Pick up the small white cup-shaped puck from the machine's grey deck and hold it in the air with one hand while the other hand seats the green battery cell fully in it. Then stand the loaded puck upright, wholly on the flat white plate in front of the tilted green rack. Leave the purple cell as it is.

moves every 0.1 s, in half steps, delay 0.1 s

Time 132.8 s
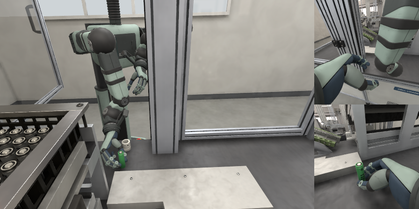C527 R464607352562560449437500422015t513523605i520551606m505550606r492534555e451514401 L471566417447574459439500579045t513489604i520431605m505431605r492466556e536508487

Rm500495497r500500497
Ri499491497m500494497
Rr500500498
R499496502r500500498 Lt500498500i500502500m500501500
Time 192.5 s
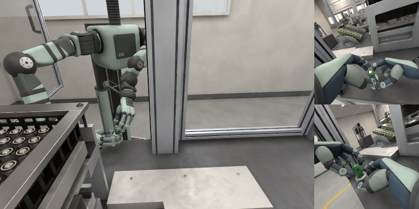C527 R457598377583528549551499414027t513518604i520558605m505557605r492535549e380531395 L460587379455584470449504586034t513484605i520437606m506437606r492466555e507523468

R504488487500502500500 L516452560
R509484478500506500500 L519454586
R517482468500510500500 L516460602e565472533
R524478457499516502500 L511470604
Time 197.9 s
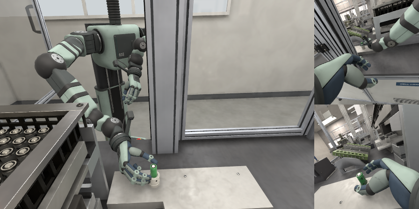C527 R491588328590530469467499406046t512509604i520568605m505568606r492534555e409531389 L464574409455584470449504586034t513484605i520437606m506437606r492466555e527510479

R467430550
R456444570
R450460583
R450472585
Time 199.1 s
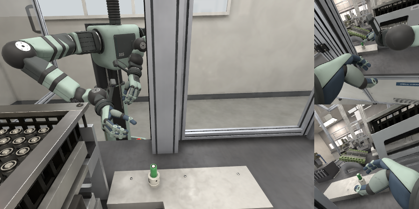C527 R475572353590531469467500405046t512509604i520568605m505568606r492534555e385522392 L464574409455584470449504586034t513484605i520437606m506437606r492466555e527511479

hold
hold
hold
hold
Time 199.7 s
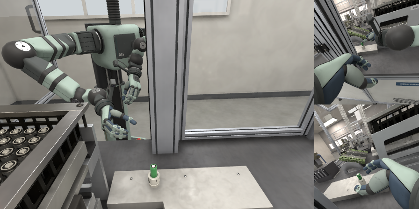C527 R475572353590531469467499405046t512509604i520568605m505568606r492534555e385522392 L464574409455584470449504586034t513484605i520437606m506437606r492466555e527511479

done
